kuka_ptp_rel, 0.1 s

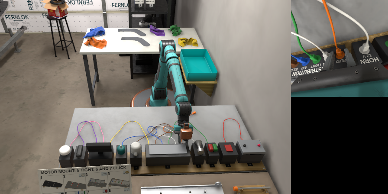R joints -12 13 94 -4 40 7, 880 169 57, 53 7 -84, -13 99 0, 32. Camera 1806 1 1209, -76 -6 -65, -9 100 1

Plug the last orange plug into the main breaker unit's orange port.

PTP_REL {A1 0.04, A2 -0.16, A3 -0.17, A4 0.06, A5 0.32, A6 -0.09}
